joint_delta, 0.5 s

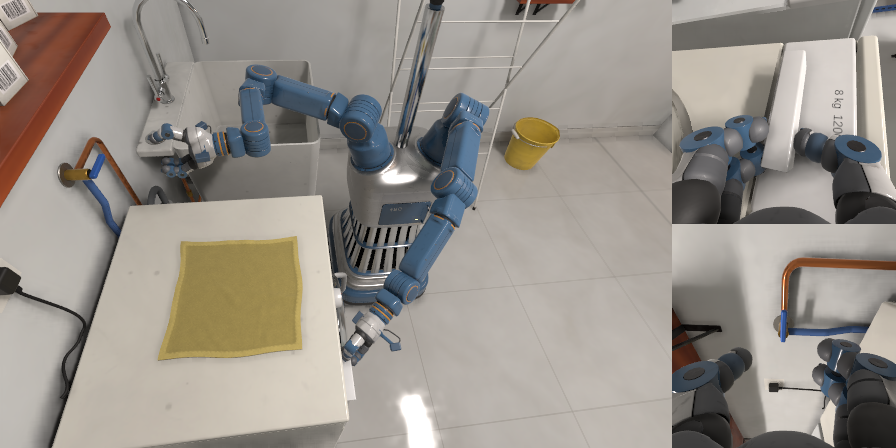R joints -61 -63 -69 121 14 -86 86, 266 -701 1049, 18 -98 1, 2 0 -100, 59, tips 0 -42 116, 15 40 117, -15 40 117. L joints -19 95 18 36 115 11 23, 700 -295 759, 64 -71 -28, 21 -19 96, 17, tips 0 20 108, 15 -22 110, -15 -17 110. Torso joints 19. Camera 936 -390 1615, -59 10 -80, 12 99 4

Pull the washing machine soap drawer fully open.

R499500500501501497500501t500499500i500500500m500500500 L499502501497495499504495t500500499i500501499m500511501
